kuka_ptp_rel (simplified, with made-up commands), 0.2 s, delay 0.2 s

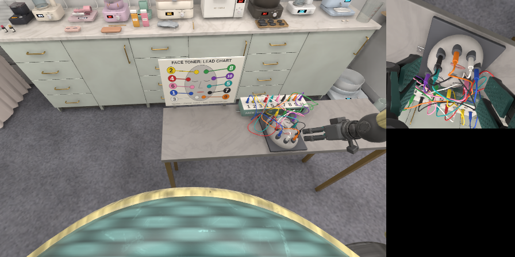R joints 149 39 -27 128 -45 17 -11, 565 -517 182, 51 9 -85, -17 99 0, 80. Torso joints 788. Base. Camera 126 -2 808, 60 0 -80, 0 -100 0

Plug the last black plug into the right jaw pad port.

PTP_REL {A1 0.71, A2 -1.78, A3 -0.35, A4 1.51, A5 1.43, A6 0.52, A7 0.48}
GRIP(112.0)
SET_base({forward -0.2, left 0.0, turn_left -0.05})
